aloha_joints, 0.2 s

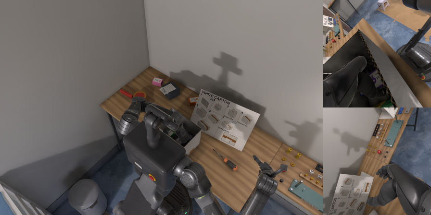R joints -28 57 68 126 89 -87 110, 331 -432 1133, 59 73 -36, 38 -64 -67, 76, tips 15 1 125, 21 92 125, 4 92 125, -12 93 122, -28 93 108. L joints 53 34 -74 128 64 -81 -7, 263 47 882, 1 26 -96, 5 96 26, 66, tips 15 -6 124, 21 -87 126, 3 -87 125, -13 -88 122, -28 -88 109. Torso joints 327. Base. Camera -384 -428 2273, 45 43 -78, 66 -75 -3
[0.929, 0.600, -1.287, 2.232, 1.118, -1.417, -0.121, 0.69, 0.015, -0.006, 0.124, 0.021, -0.087, 0.126, 0.003, -0.087, 0.125, -0.013, -0.088, 0.122, -0.028, -0.088, 0.109, -0.493, 0.996, 1.181, 2.201, 1.554, -1.513, 1.918, 0.79, 0.015, 0.001, 0.125, 0.021, 0.092, 0.125, 0.004, 0.092, 0.125, -0.012, 0.093, 0.122, -0.028, 0.093, 0.108, 0.327, 0.000, 0.000, 0.000]

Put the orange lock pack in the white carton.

[1.048, 0.571, -1.192, 2.275, 1.276, -1.519, -0.053, 0.78, 0.015, -0.001, 0.124, 0.021, -0.092, 0.126, 0.004, -0.092, 0.125, -0.013, -0.093, 0.122, -0.028, -0.094, 0.107, -0.493, 0.995, 1.181, 2.200, 1.555, -1.513, 1.917, 0.79, 0.015, 0.002, 0.125, 0.021, 0.092, 0.125, 0.004, 0.092, 0.125, -0.012, 0.093, 0.122, -0.028, 0.095, 0.108, 0.327, 0.000, 0.000, 0.000]
